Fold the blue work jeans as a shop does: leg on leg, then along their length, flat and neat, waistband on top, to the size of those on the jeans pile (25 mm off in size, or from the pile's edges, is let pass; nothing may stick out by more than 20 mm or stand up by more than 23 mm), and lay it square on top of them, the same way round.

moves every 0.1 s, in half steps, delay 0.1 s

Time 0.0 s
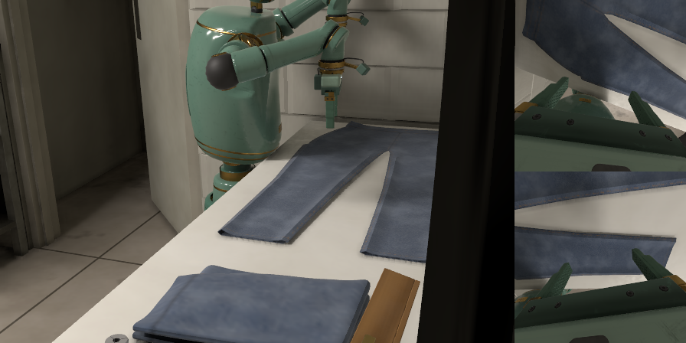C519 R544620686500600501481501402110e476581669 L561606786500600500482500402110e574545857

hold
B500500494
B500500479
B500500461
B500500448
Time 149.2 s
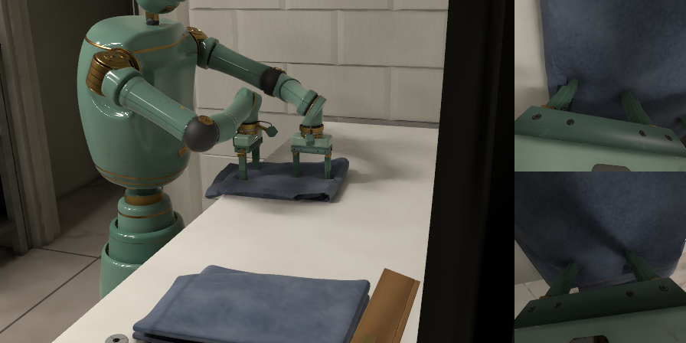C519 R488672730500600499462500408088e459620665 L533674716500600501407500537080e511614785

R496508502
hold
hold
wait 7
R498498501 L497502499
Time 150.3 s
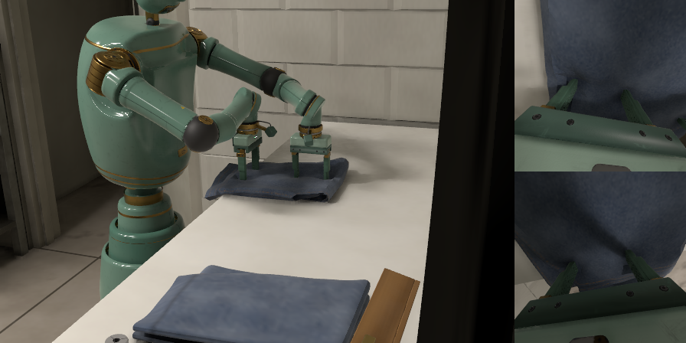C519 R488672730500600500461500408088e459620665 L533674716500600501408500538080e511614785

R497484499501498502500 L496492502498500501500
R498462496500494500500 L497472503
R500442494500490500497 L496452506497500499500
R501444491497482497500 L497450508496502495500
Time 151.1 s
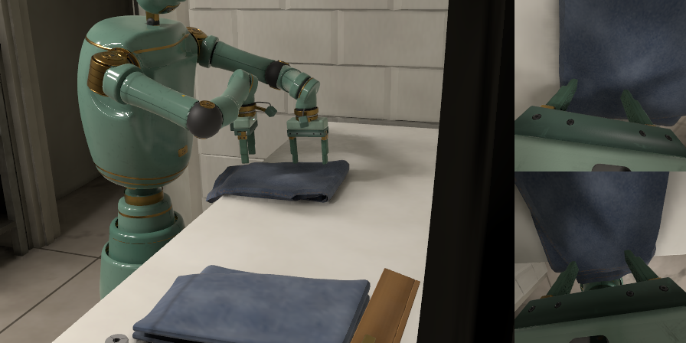C519 R488657726506600495484496401085e462609661 L532661719508599495409510541080e515610793

R498482464490470491500 L500478522493506483497
R499482460490470491500 L500478522491504484500
R500482459489470489500 L499480524492504486500
R502482456489468489500 L499480524494506485500
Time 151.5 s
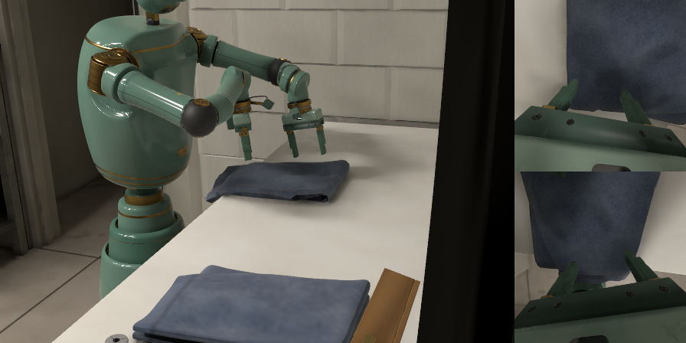C519 R488653719514599491503490401085e459607657 L532657723519598489412522543077e517610800

R500482459490470491500e475504471 L498482522494506485500
R503484460490470491500 L498482520494506485500
R505486465487470490497 L496484521491504484500
R508488471487470490500 L495486519491504484500
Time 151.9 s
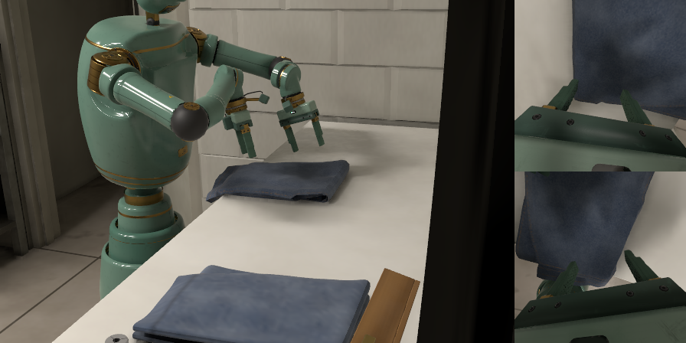C519 R488650710523597488525482405084e454608650 L532653728529594483417533545077e518609808

R511488478489470489500 L493488516494506485500
R510492483487470488500 L491490510494506485500
R511494489484474487500e493516499 L492492507492504486500
R510494494482474488500e496516502 L492492507490502487500
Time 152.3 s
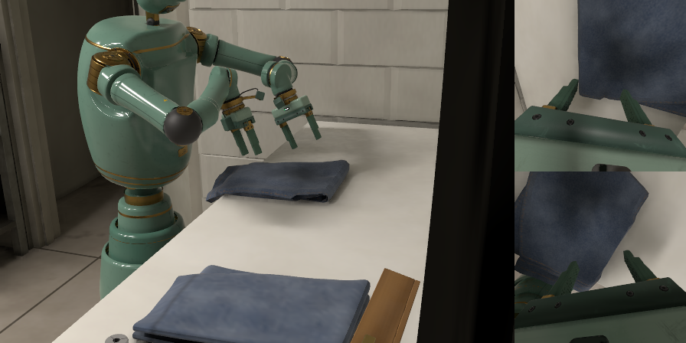C519 R491648706536592485544469416082e450610647 L530651730539589476424546546077e517611816

R510494494482476488500e494514502 L490492508491502489500
R511494491481476486500 L488492507493504488500
R511494491481474486497 L488492507492504486500
R511494491481474486500 L490494506490504487500
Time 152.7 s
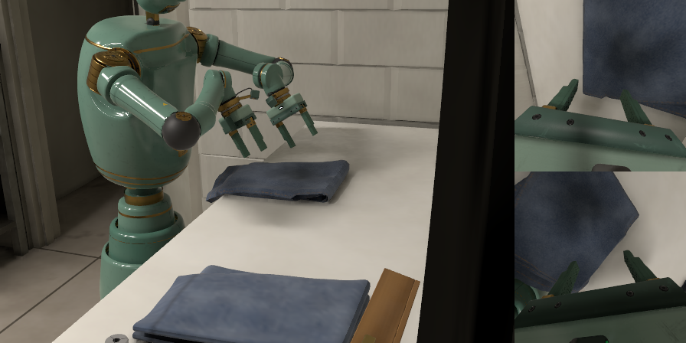C519 R493647704546587481554456428082e449613647 L529649732546584470429555544077e517612819

R514494492481476486500 L490494508490504487500
R514494492481476486500 L489494509492504486500
R514494492481474486500 L486494508492502486500
R511496491483474485500 L486496508490502487500
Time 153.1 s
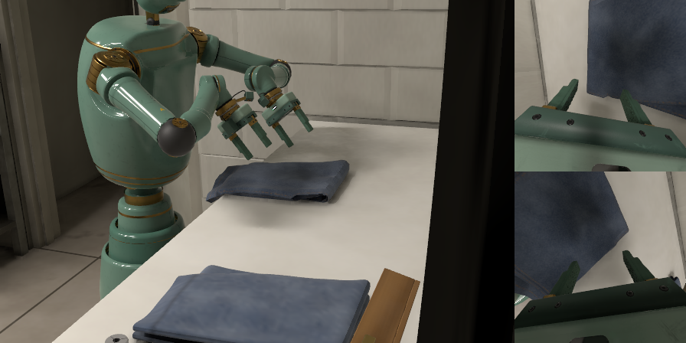C519 R497645702560578480561440449079e445617646 L526648734554575462437566542077e515615824

R513496490481474486500 L486494508490504487500
R514496492481476486500e476512488 L486494508492504486500
R515496494481474486500 L486496508492504486500
R514498492483474485500 L483498507490504487500
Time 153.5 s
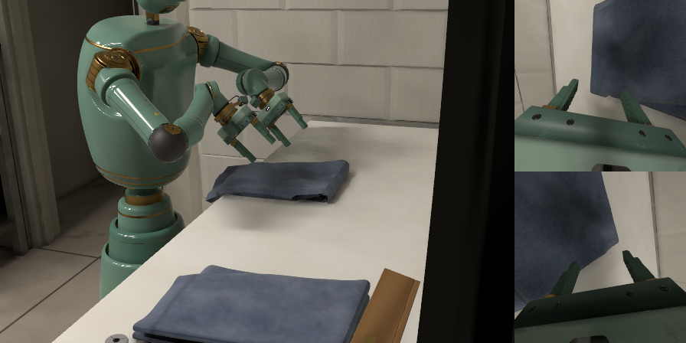C519 R500645701571568482562428469079e440619643 L523647735560567456445574539077e513618828

R516498491484476487497 L483498507491504489500
R514498492485478489497 L486496508493502488500
R513498495485480489500 L487498505494502490500
R509500496490484491500 L491498504495502493500
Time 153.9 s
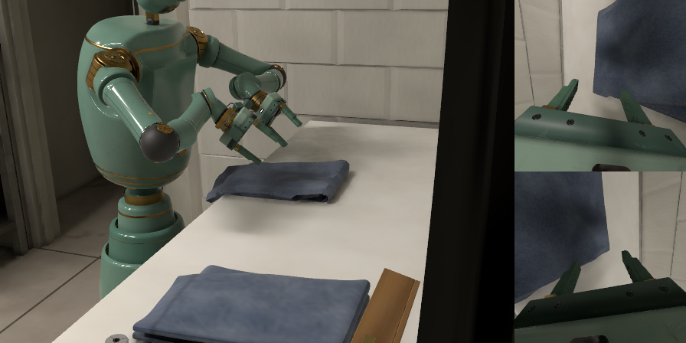C519 R503645699578561487560421486076e436617639 L520646737564560451452580536077e511620830

R506500498494490496500 L494500502497500497500
L496500502499500498500
hold
hold
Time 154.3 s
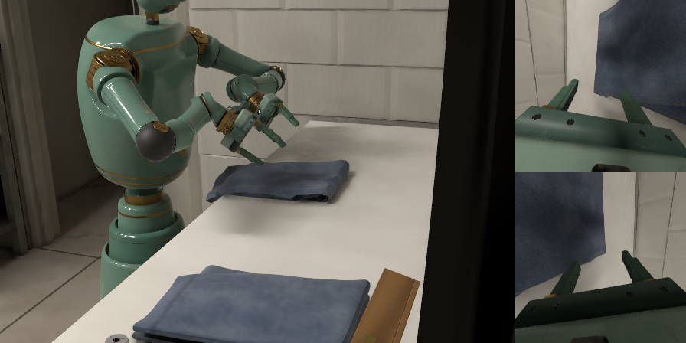C519 R504645699581558489558419493076e434616637 L519646737565558450454582535077e510621832

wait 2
B496500500
B486500500
B473500500
B460500500
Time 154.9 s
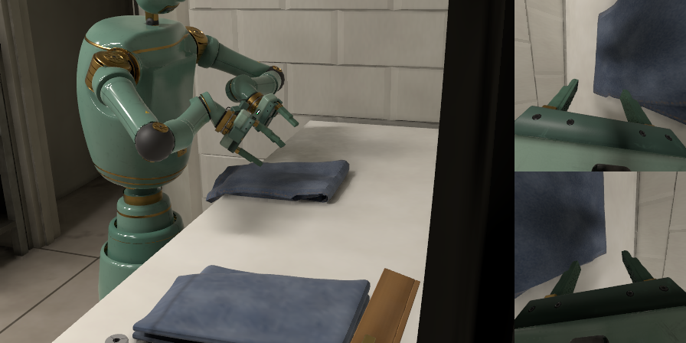C519 R502645699580559489558419493076e432616638 L518647737565558450454582535077e508621832

B449500500
B442500500
B438500500
B440500500
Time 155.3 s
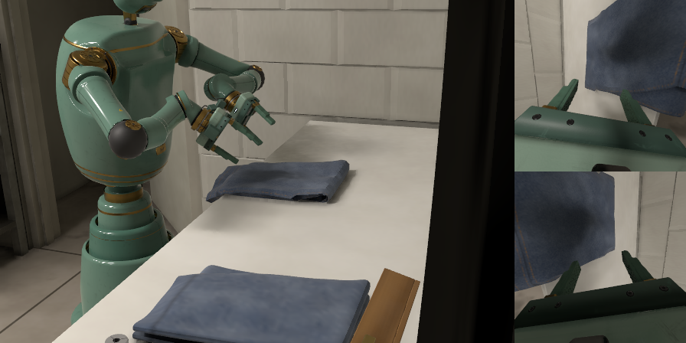C519 R483645707581558489558419493076e413616646 L499646745565558450454582535077e489621840

B446500500
B455500500
B466500500
B481500500
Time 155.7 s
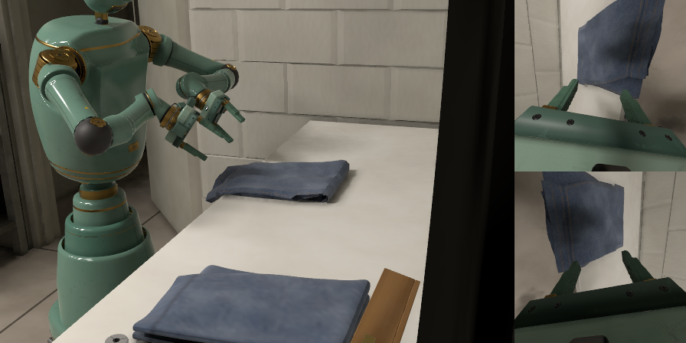C519 R461644716581558489558419493076e392616654 L477646754565557450454582535077e468621849

hold
hold
hold
hold
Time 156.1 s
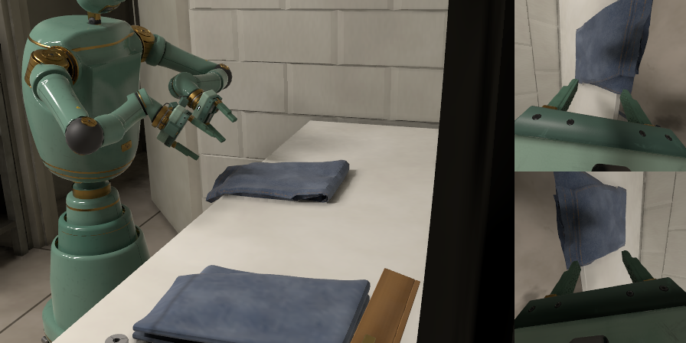C519 R458645717580558489558419493076e388616656 L473646756565558450454582535077e464621850

hold
hold
hold
hold
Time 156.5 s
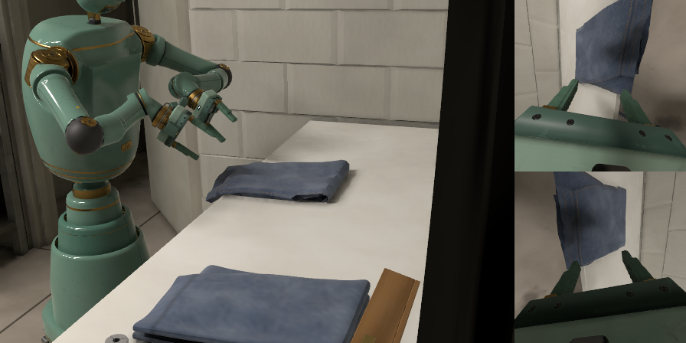C519 R457645718581558489558419493076e388616656 L473646756565558450454582535077e464621850

hold
R494504502499500498503 L494504502499500498500
R489510505500500496506 L490510502497500497505
R481520508498500490500 L480520504494500492500
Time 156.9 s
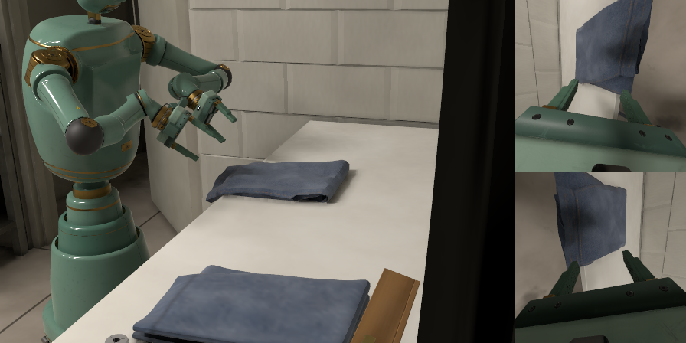C519 R456646718581557489557418493082e387617656 L472647756565556449455583534083e463622851

R476530510498500486506 L474528504493500488506
R471540514499500481500 L469538504489498485500
R471546514497500477506 L469546504487498484506
R479552511496498474500 L475552502485500480500
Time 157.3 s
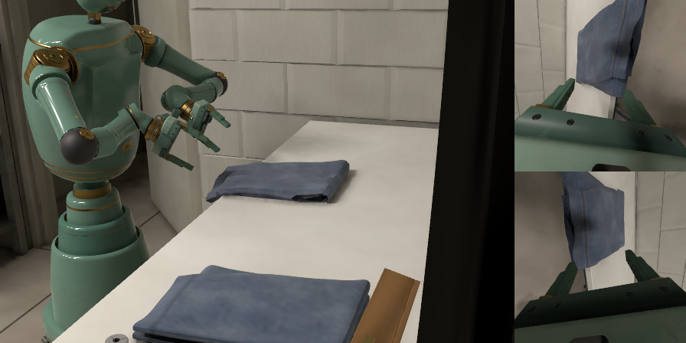C519 R452652720587548489548412494094e383623658 L467654757570548447462588529095e459628852

R486558508496498474503 L485556500485500478500e477528503
R496560506496500476500 L494558496485500480500
R502558504496500476503e497528519 L501558493486500482506
R508558503496498476500 L508560493485500480500
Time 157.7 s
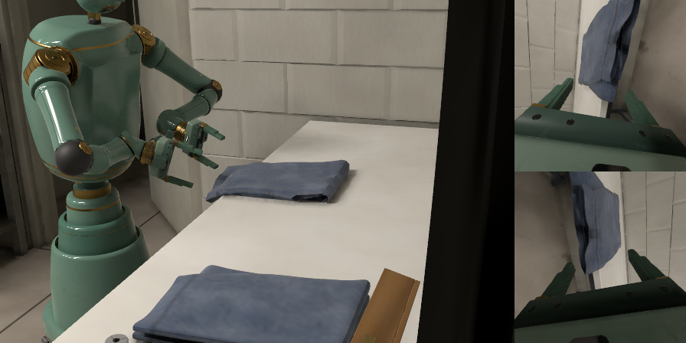C519 R450666721595529487529404497100e378633662 L464667756577529443477596517101e453636852

R516552502496498476500 L513554490485502480500
R530540501497498477500 L523540482486502482500
R544524497499500483500 L534522473490500487500e503506466
R555514493500500489500 L546512464494500492500
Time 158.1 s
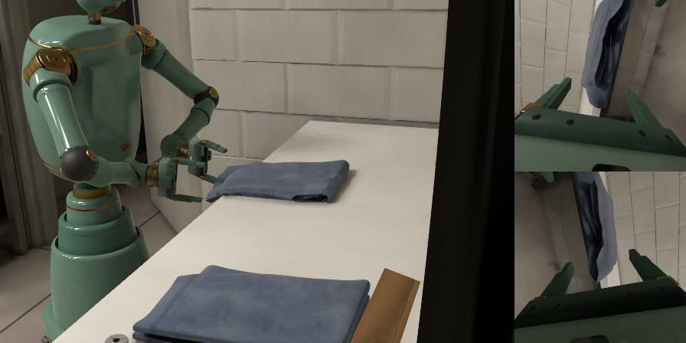C519 R457675721598513488513401498100e380637667 L469676752579513440490599508101e451640847

R562506492500500494500 L551506462496500495500
R560500493e536490513 L548500463
R551500492499500498500e532488511 L540500471499500498500
R534500495 L528498480499500498500
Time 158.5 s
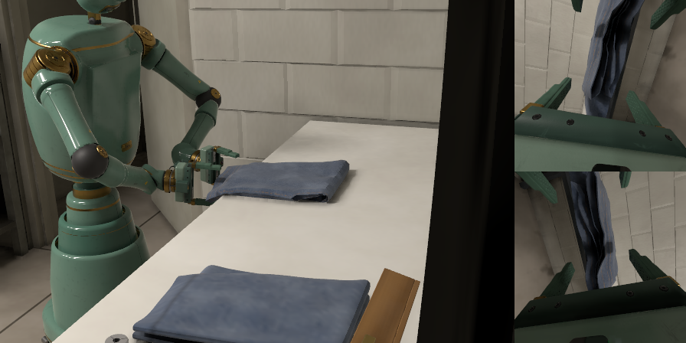C519 R468676720599509487509400498100e386637670 L478677745579510440492600506101e453639841

R521498498 L516498487
hold
hold
hold
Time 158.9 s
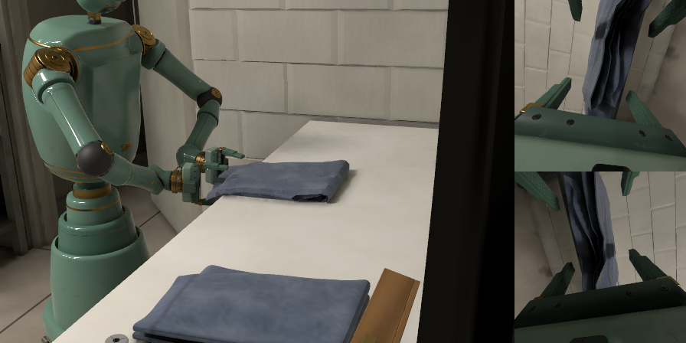C519 R472676719599509487509400499100e389636671 L481677743579509440493600505101e454639838

R500500500
R502500499500500500492 L502500499500500500493
R507496497 L506496498
R514492492499500498493 L508492494500500500493
R512490493 L509490496
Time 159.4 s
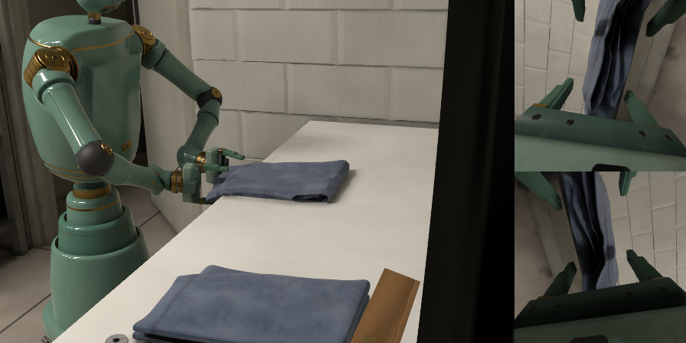C519 R473676719599509488509400499085e389635671 L482677742579509440493600506086e455638838

R507490495500500500493 L506490498498500501493
R502488499 L500490500
R498488501500500500493 L498488501500500500493
R496488502 L496488502
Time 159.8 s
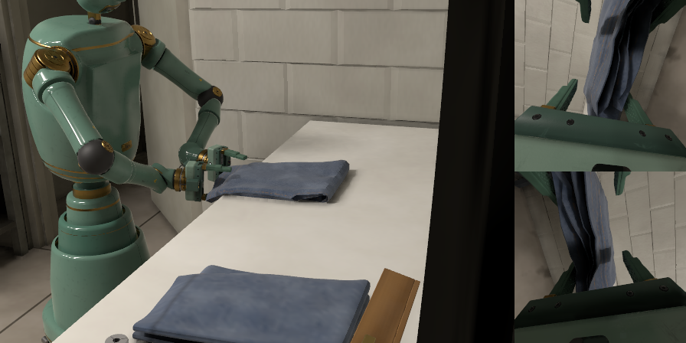C519 R474674718599509488508400499071e389634670 L483675742579509440493600505072e455637838

R496488502500500500493 L496488502500500500493
R496488502 L494488502
R496488502500500500493 L496488502500500500493
L498492501
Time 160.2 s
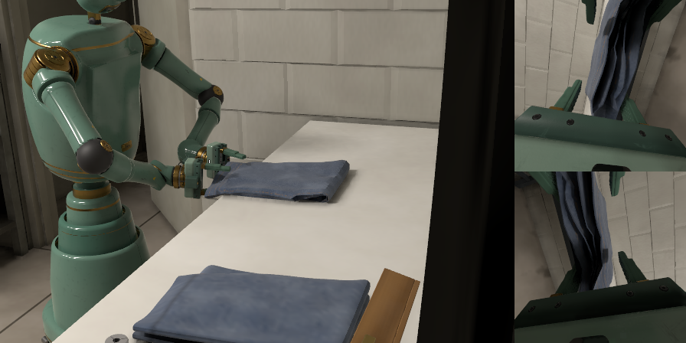C519 R474672718599509488509400499057e389633669 L482672742579509440493600505059e456637839

R500496500499500498495 L500496500499500498493e505496496
R500498500
R498498501500500500493 L500498500500500500493
L498498501
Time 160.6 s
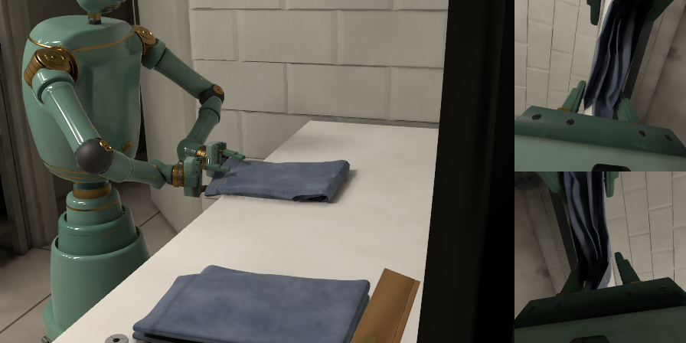C519 R473671718599508488508400499045e389633669 L482672742579509440493600505045e456636839

R500500500500500500493 L498500501500500500493
R500504500 L498504501
R498506501500500500493 L500506500500500500493
R498508501 L500508500
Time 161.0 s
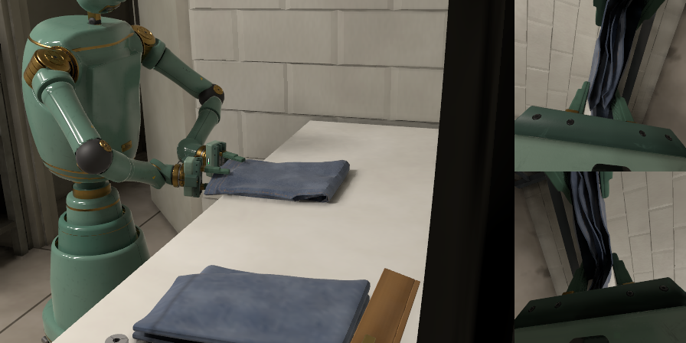C519 R473671718599509488509400499038e389633669 L482672742579509440493600505038e456636839

R500510500500500500493 L500510500500500500493
R500508500 L500508500
R500506500500500500493e506498504 L500506500499500498493
hold
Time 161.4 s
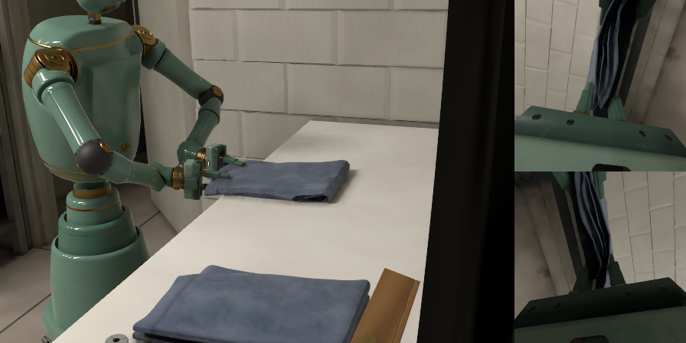C519 R473673718599509488509400499025e389634670 L482674742579509440493600505025e456637838

R500502500500500500494 L500502500500500500493
L500500500
R498500501500500500493 L500500500500498500493
hold
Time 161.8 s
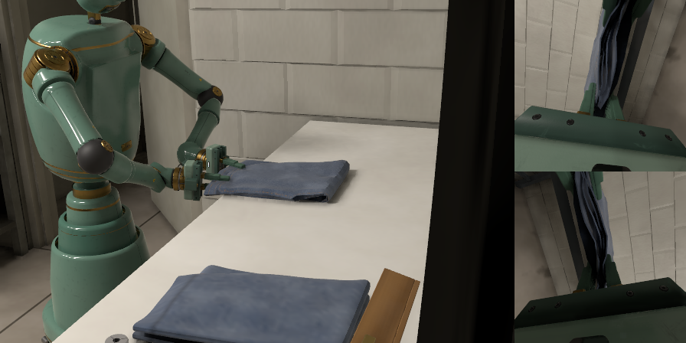C519 R473674718599509488509400499017e389634670 L482675742579508440493600505017e455637838

L500500500500500500493
R500500500
R500500500500500500494
hold
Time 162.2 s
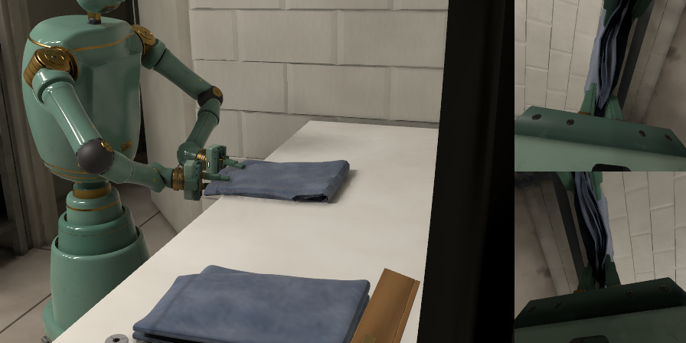C519 R473674718599509488509400499015e389634670 L482675742580508440493600505016e455638838

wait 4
R500498500 L500498500503500501500
R500494500500500504500 L500494500503500503500
R502488499501500508500 L502488499505500507500
R504480498503500512500 L504480498508500510500
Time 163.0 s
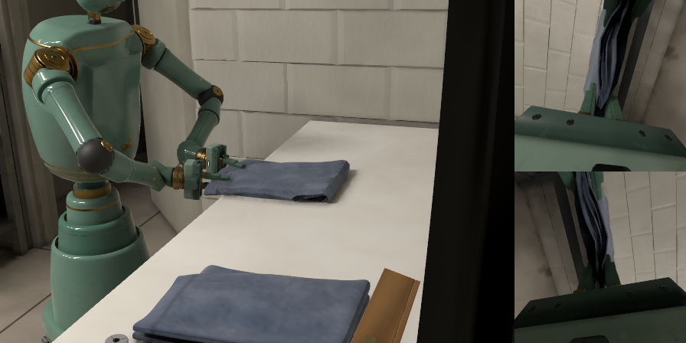C519 R473673718599512488512401499015e390633669 L482674742579512440490599507016e456637839

R507470495502502514500 L506470498512500513500
R510462494502502516500 L509460496512500514500
R515450494502500521500e516456476 L513450495513500516500e529460503
R517444493503500523500e519448477 L513444495513500516500e530454501
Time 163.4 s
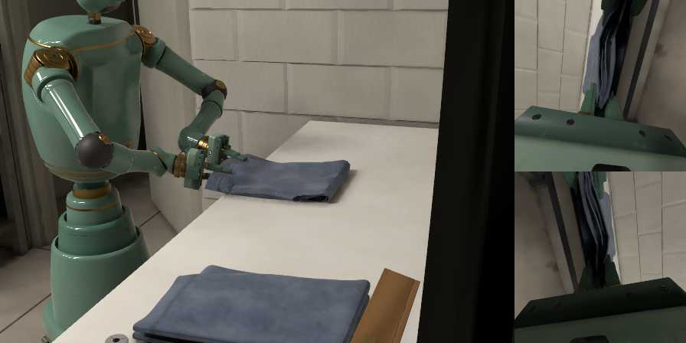C519 R475667718597522488522403497015e390629666 L484668741578523442481597514016e459633840

R519440492503500523500e520446479 L515442494513500516500e530452499
R519440492502500521500e519448484 L516440491513502516500
R520442490501502519500e520450485 L518440491512502514500
R521442489502502516500e520448490 L520440492511500515500
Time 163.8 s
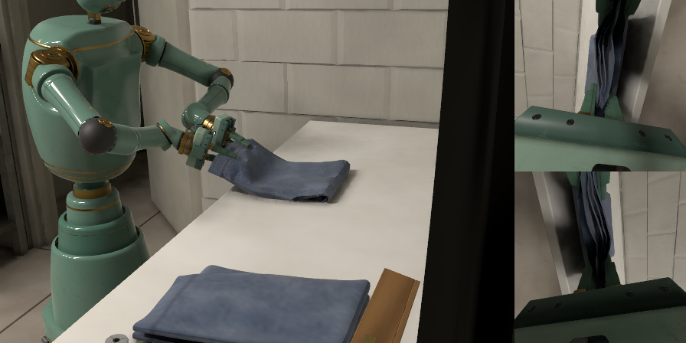C519 R479654716592538489537407496015e394618662 L488655740574538444470593523015e465623840

R522440491502500516500 L520440492510500513500
R524440490502500516500 L520440492510500513500
R524442490502500516500 L520442490509500511500
R526442489502500514500 L521440489509500511500
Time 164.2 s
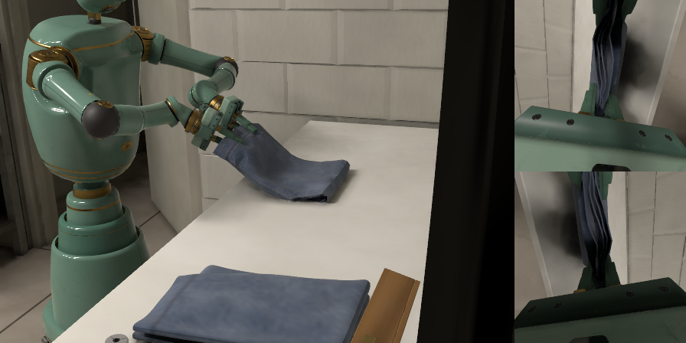C519 R484641714586550489549413494015e399604660 L493642737569550448460586531015e471611837

R525442488501502513500 L524440490508500510500
R527442487501502508500 L524440490505500507500
R530442488500500506500e514452503 L528440489504500505500
R531442487500500506500e513452505 L530440488504500505500
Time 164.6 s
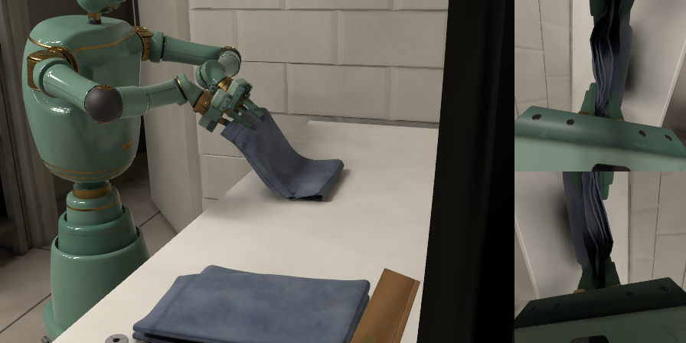C519 R490629711582556490555417493015e402594660 L499630735566557451455582534015e473602834

R531444487500500506500e511456506 L530440488
R531444485500500506500 L530442488502502504500
R533444485500500506500 L531444487504502505500
R533444486500500506500 L531442487504500505500
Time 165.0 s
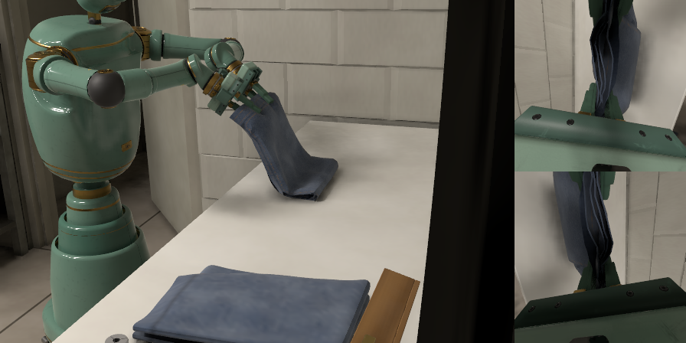C519 R497619709580559490559419492015e404588661 L506620732564560452453580536015e474596832

R533446485500502504500 L531444487504500505500
R533444485500502504500 L531442487
R533444486500500504500 L531442487501500502500
R533446485 L531442487501500502500
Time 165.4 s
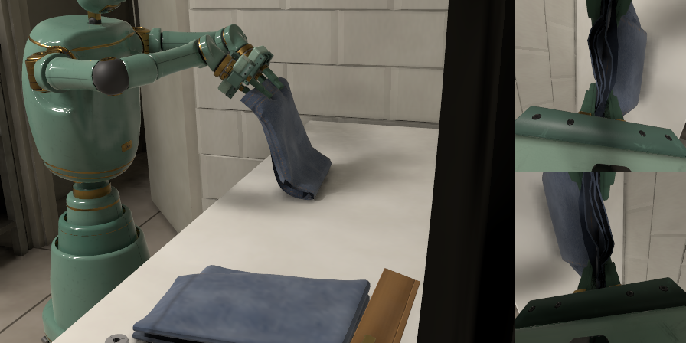C519 R505606705577563490562422492015e408579665 L514608729562563453450578538015e475586826

R533446485 L531444487
R534444484 L533442486
R533444486498500501500 L533442486
R533446486 L534442488
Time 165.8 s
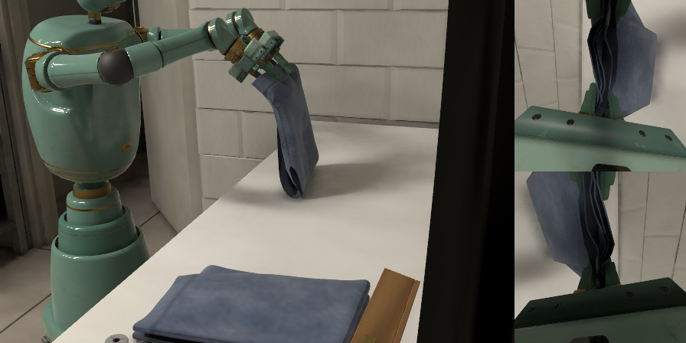C519 R512597702577563491563422492015e410576668 L521598726561564454449577539015e474582821

R534446484500502500500 L533442486500500500500
R534448484500502500500 L535444486
R531452485 L531450487
R526458489498500501500 L526456489
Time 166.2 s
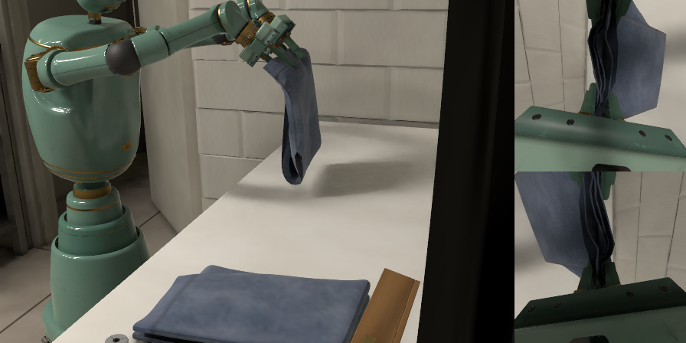C519 R520586699576564491563423492015e414571675 L529587722561565454448576539015e472576814

R520466492 L521464494
R515474494 L516470496
R509482496 L509478496
R505488496 L504486498
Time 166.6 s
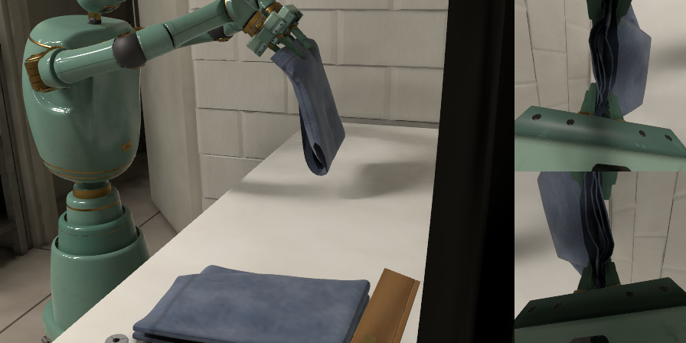C519 R525579697576564491564423492015e418568682 L534581721561565454448576539015e469571807

L500490500
R498494501 L498494501500502500500
hold
hold
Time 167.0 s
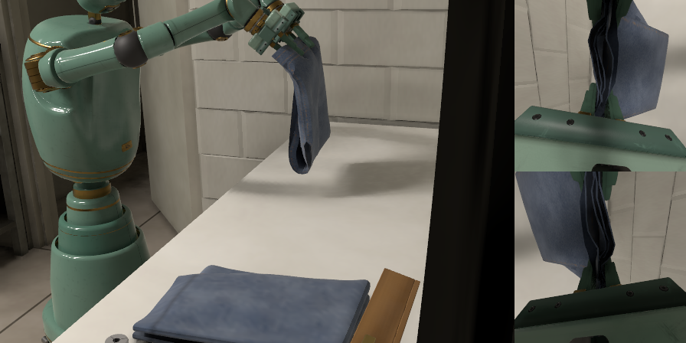C519 R525579697576564491563423492015e418567682 L534580720561565454448576539015e469571806

hold
L497494503
R496496500
R494496500
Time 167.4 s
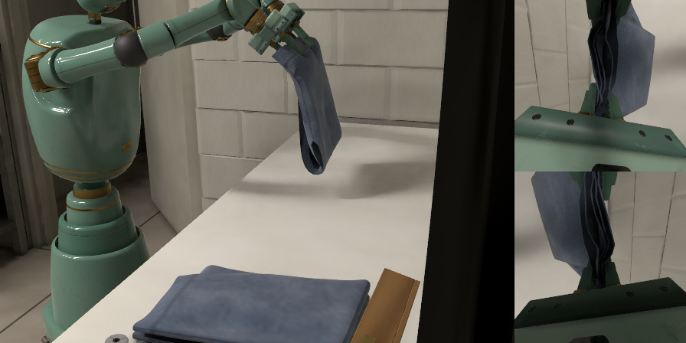C519 R525579697576564490563423492015e418567682 L534580720561565454449576539015e469571806

hold
hold
hold
hold
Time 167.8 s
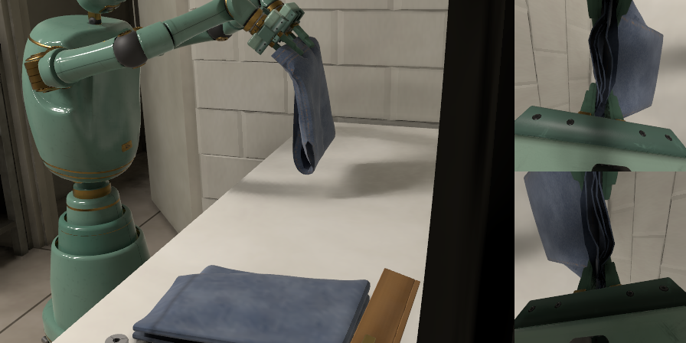C519 R525579697576564490563423492015e418567682 L534580720561565454449576539015e469571806

hold
hold
hold
hold
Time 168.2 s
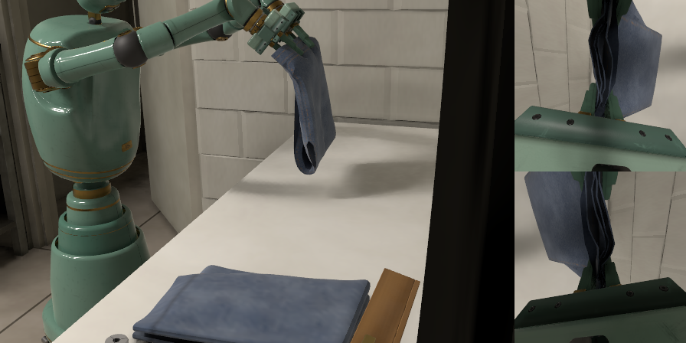C519 R525579697576564490563423492015e418567682 L534580720561565454449576539015e469571806

hold
hold
hold
hold
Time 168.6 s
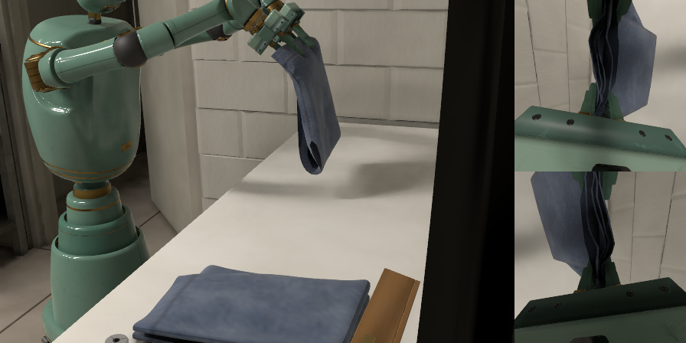C519 R525579697576564490563423492015e418567682 L534580720561565454449576539015e469571806

hold
hold
hold
hold
